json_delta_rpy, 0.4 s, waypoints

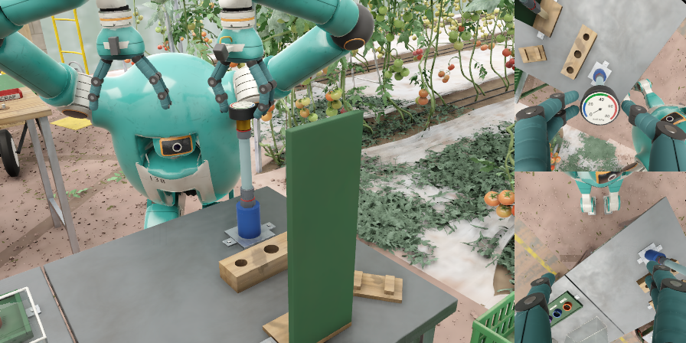R 371 -15 291, 0 0 -100, 0 100 0, 126, tips 0 -75 146, 12 74 147, -12 74 147. L 426 214 287, -1 -1 -100, -44 -90 1, 60, tips 0 39 145, 12 -38 147, -12 -38 146. Base. Camera 1272 258 542, -91 -2 -42, -1 100 -4

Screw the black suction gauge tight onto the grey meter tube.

{"right": {"position": {"x": 0.1, "y": -0.1, "z": -0.2}}, "left": {"position": {"x": 0.2, "y": 0.1, "z": -0.4}, "rotation": {"roll": 0.5, "pitch": 0.2, "yaw": 54.3}, "grip": 0.49, "thumb": {"thumb_x": 0.0, "thumb_y": 0.3, "thumb_z": 0.0}, "index": {"index_x": 0.0, "index_y": -0.7, "index_z": 0.0}, "middle": {"middle_x": 0.0, "middle_y": -0.4, "middle_z": 0.0}}, "base": {"forward": 0.0, "left": -0.1, "turn_left": 0.0}}
